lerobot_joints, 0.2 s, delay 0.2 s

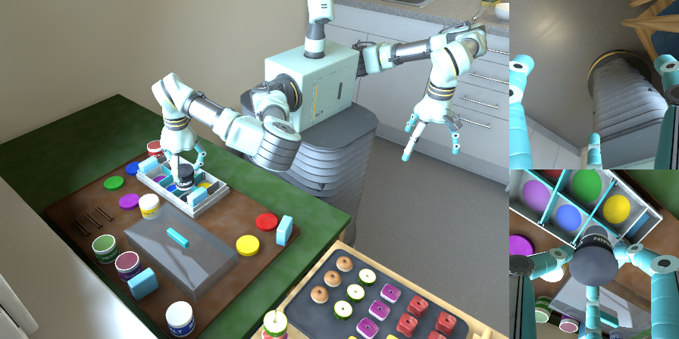R joints 105 33 59 126 25 121 -40, 59 -544 901, -4 -1 -100, 97 25 -5, 53, tips 0 -35 146, 29 16 146, -32 16 146. L joints 115 11 -89 88 -105 118 -51, 452 -12 946, 0 0 -100, 0 -100 0, 142, tips 0 82 147, 71 -41 147, -71 -41 147. Torso joints 162. Base. Camera 805 -888 1547, -60 48 -63, 64 77 -2
{"right_j1.pos": 104.5, "right_j2.pos": 33.2, "right_j3.pos": 59.3, "right_j4.pos": 125.6, "right_j5.pos": 25.2, "right_j6.pos": 121.4, "right_j7.pos": -40.2, "right_grip.pos": 38, "right_thumb_x.pos": 0.0, "right_thumb_y.pos": -35.0, "right_thumb_z.pos": 146.2, "right_index_x.pos": 29.2, "right_index_y.pos": 16.4, "right_index_z.pos": 145.6, "right_middle_x.pos": -31.7, "right_middle_y.pos": 16.3, "right_middle_z.pos": 146.0, "left_j1.pos": 115.1, "left_j2.pos": 10.7, "left_j3.pos": -89.0, "left_j4.pos": 88.4, "left_j5.pos": -105.5, "left_j6.pos": 118.3, "left_j7.pos": -50.7, "left_grip.pos": 100, "left_thumb_x.pos": 0.0, "left_thumb_y.pos": 82.0, "left_thumb_z.pos": 146.6, "left_index_x.pos": 71.1, "left_index_y.pos": -41.0, "left_index_z.pos": 146.5, "left_middle_x.pos": -71.1, "left_middle_y.pos": -41.0, "left_middle_z.pos": 146.5, "t1.pos": 162.3, "forward.pos": 0.0, "left.pos": 0.0, "turn_left.pos": 0.0}

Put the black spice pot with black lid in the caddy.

{"right_j1.pos": 97.9, "right_j2.pos": 33.6, "right_j3.pos": 65.5, "right_j4.pos": 126.9, "right_j5.pos": 29.5, "right_j6.pos": 120.7, "right_j7.pos": -39.6, "right_grip.pos": 27, "right_thumb_x.pos": 0.0, "right_thumb_y.pos": -25.8, "right_thumb_z.pos": 143.9, "right_index_x.pos": 16.2, "right_index_y.pos": 9.4, "right_index_z.pos": 141.6, "right_middle_x.pos": -18.7, "right_middle_y.pos": 8.3, "right_middle_z.pos": 142.0, "left_j1.pos": 115.1, "left_j2.pos": 10.7, "left_j3.pos": -89.1, "left_j4.pos": 88.4, "left_j5.pos": -105.5, "left_j6.pos": 118.3, "left_j7.pos": -50.7, "left_grip.pos": 100, "left_thumb_x.pos": 0.0, "left_thumb_y.pos": 82.0, "left_thumb_z.pos": 146.6, "left_index_x.pos": 71.1, "left_index_y.pos": -41.0, "left_index_z.pos": 146.5, "left_middle_x.pos": -71.1, "left_middle_y.pos": -41.0, "left_middle_z.pos": 146.5, "t1.pos": 162.3, "forward.pos": 0.0, "left.pos": 0.0, "turn_left.pos": 0.0}
